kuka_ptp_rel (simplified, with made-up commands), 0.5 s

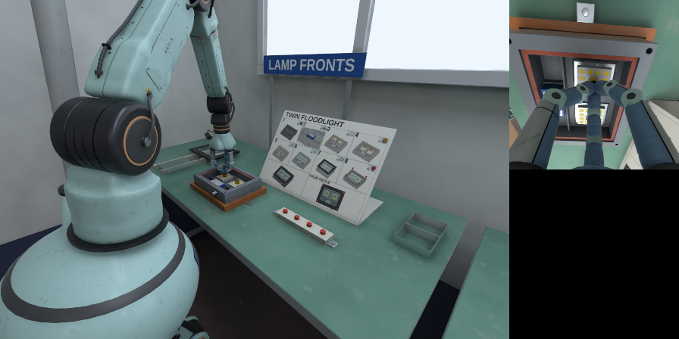R joints -38 34 111 -8 29 66, 349 293 68, 0 1 -100, 93 -36 0, 0, tips 0 -8 147, 7 4 148, -7 4 148. Torso joints 291. Base. Camera -64 -452 450, 55 73 -41, 80 -60 -1

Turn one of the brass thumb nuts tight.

PTP_REL {A1 0.09, A2 1.65, A3 -0.24, A4 -0.32, A5 -1.37, A6 -0.61}
GRIP(0.0)
SET_thumb({thumb_x 0.0, thumb_y 3.7, thumb_z -2.2})
SET_index({index_x -3.5, index_y -1.8, index_z -3.1})
SET_middle({middle_x 4.4, middle_y -2.3, middle_z -2.9})
